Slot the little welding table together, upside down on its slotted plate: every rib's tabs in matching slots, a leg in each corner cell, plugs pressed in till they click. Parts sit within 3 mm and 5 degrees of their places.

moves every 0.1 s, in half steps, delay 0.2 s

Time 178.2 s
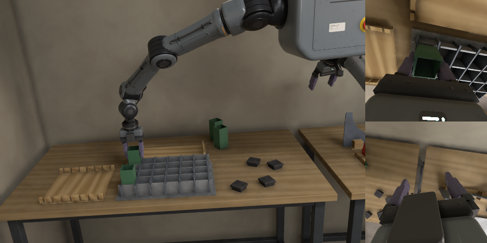C520 R652618651489590542595498530094e668604546 L435669602501600500600499498055e478551564

hold
hold
L500496500
hold
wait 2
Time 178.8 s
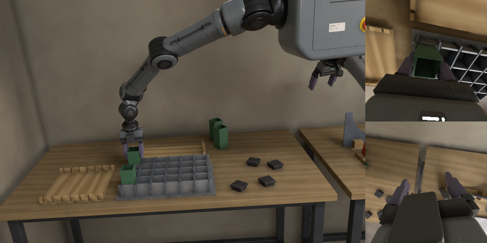C520 R652618651489590542595498530094e668604546 L435670602500600500600500498055e479552564

L498500502500500500519
hold
hold
L500500500
hold
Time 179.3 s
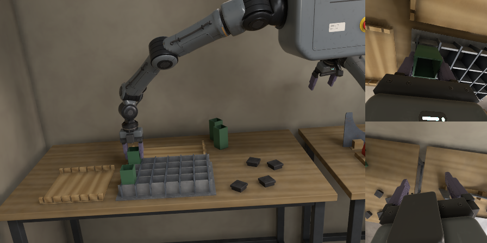C520 R652618651489590542595498530094e668604546 L435670602501600500600499498055e479552565

hold
L500496500
L500484500
L500470500
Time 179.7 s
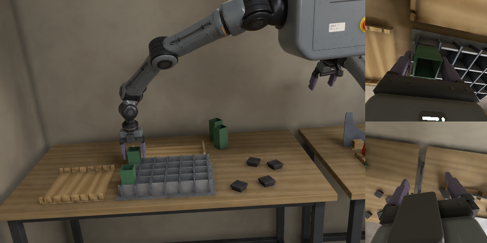C520 R652618651489590542595498530094e668604546 L435669602500600500600500498074e479552565

L500454500
L511444506500498498500
L532444517500494500500
L556456529500490500500
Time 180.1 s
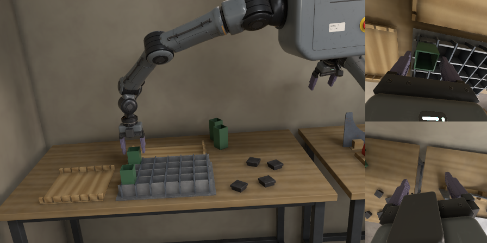C520 R652618651489590542595498530094e668604546 L435662602500600500600500498074e476547561

L579478539500488498500
L590492545500486500500
L594496547500486500500
L592496549500486498500
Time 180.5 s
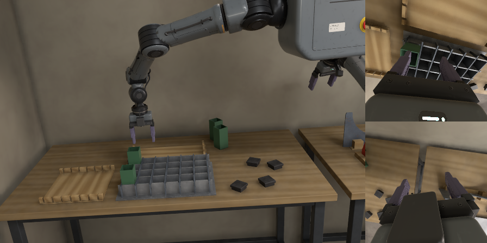C520 R652618651489590542595498530094e668604546 L449654609500600500600500506074e473540555

L592496547498484500500
L592496549500484500500
L592498547500486500500
L592496545500486500500
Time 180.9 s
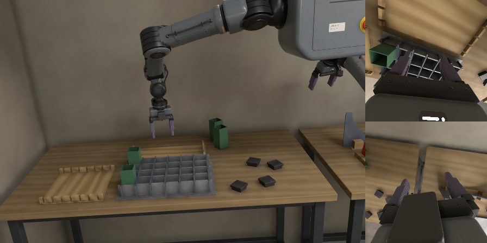C520 R652618651489590542595498530094e668604546 L469653620500600500598500518074e474542559

L594496547500486500500
L592496547500486500500e523516548
L592496547500484498500
L592496547500484498500
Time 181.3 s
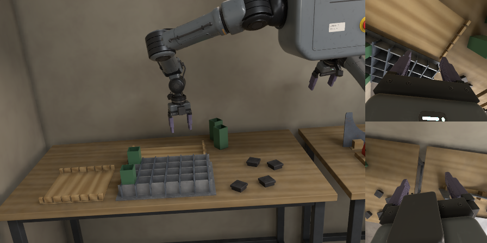C520 R652618651489590542595498530094e668604546 L490652631500600500596500529074e477546566

L592498547500486500500
L592496549500486500500
L590494547500486500500
L586496544500486500500
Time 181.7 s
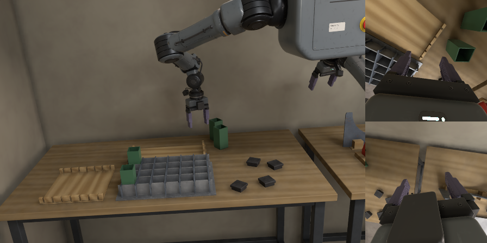C520 R652618651489590542595498530094e668604546 L507651640500600500592500538074e484550578

L579498539500486500500
L566500533500488500500
L551506526500492500500
L534512517
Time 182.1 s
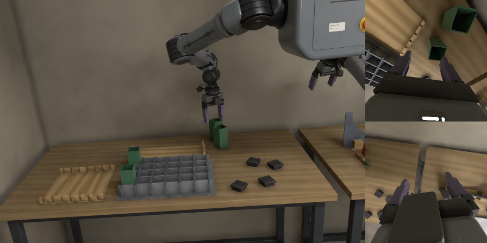C520 R652618651489590542595498530094e668604546 L528650651500600501587499549074e494555590

L517516509500498500500
L504514501
L498510500
hold
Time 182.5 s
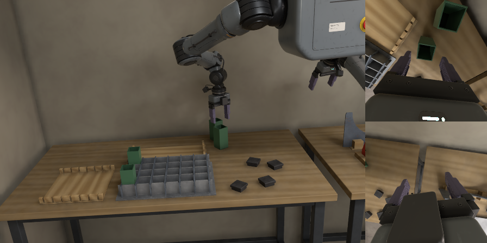C520 R652618651489590542595498530094e668604546 L534653654500600500585500552074e500557595

hold
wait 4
L502502498
hold
hold
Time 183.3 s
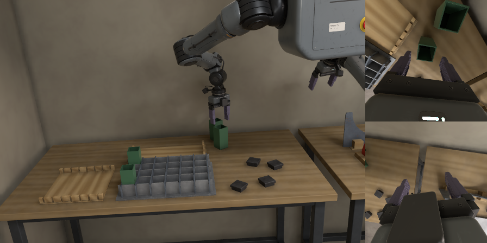C520 R652618651489590542595498530094e668603546 L534654654500600500585500552074e501558595

hold
L500512500
L500528500
L500542498498500502500
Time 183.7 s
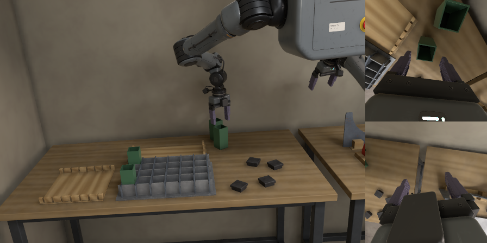C520 R652618651489590542595498530094e668603546 L534654654500600501585499552074e501558595

L500550500
L500552500
L500548500
L500534502
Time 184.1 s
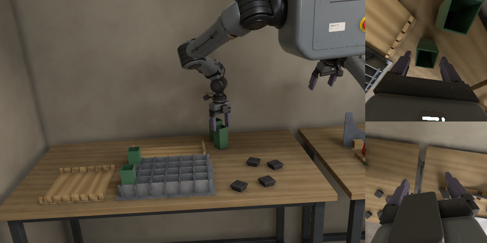C520 R652618651489590542595498530094e668604546 L534664654500600499585501552074e504561596

L500520500
L500510500
L500504500
hold
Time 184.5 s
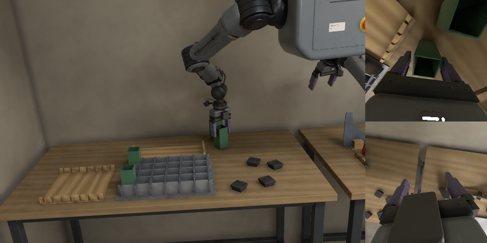C520 R652618651489590542595498530094e668603546 L534671654500600499585501552074e508564596

L500500500
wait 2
L500500500500500500460
L500500500500500500460
L500500500500500500460
hold
L500500500500500500460
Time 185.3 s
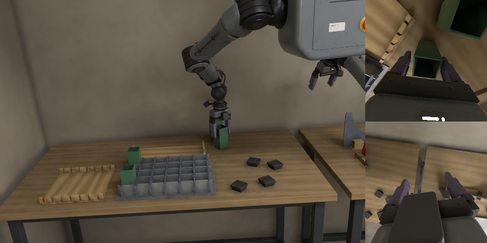C520 R652618651489590542595498530094e668603546 L534671654500600499585501552074e508565596

L502500500500500500460
L502500500500500500490
L502500500500500500490
L502500500500500500490
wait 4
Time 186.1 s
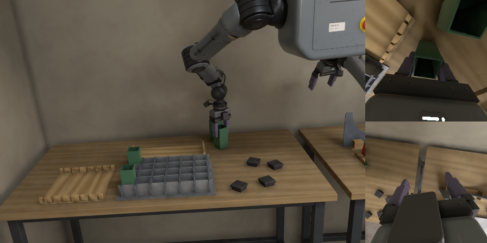C520 R652618651489590542595498530094e668603546 L534671654499600499585501552055e508565596

hold
L500486500
L498470498
L491458482500504500500
L484454459500508500500
L476460433500512500500
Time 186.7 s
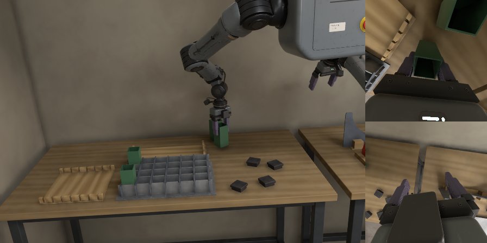C520 R652618651489590542595498530094e668604546 L534667653500600500586500552055e507564596

L473466417500514500500e430472440
L470466406500516500500e431468434
L469464404498516500500e436468429
L467466402498516500500e443466426
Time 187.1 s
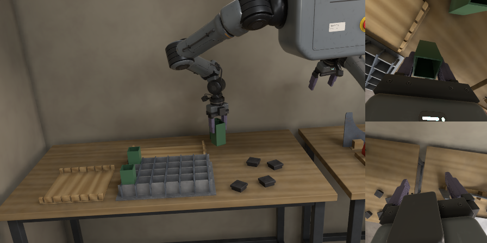C520 R652618651489590542595498530094e668603546 L529659637499600500590501543055e493559586

L467472402500516500500e447462423
L467480400500516500500
L467486400498518498500
L467490400498518498500
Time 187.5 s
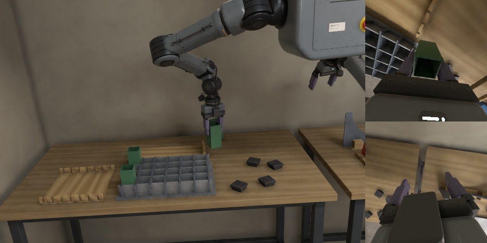C520 R652618651489590542595498530094e668603546 L523653615499600500595501532055e480551569

L468490398500518500500
L468492396500518500500
L468492398500516500500
L466490397500516500500
